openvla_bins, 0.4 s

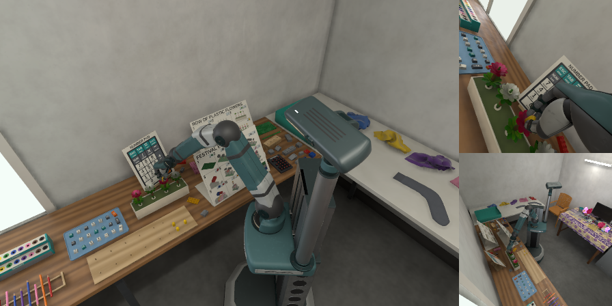R -345 129 1417, -1 73 68, -85 -36 38, 6, tips 16 35 124, 24 56 125, 6 57 125. Base. Camera 1192, -3 -75 -66

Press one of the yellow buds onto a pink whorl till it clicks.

127 124 124 128 128 128 0 128 128 128 128 128 128 128 128 128 128 128 128
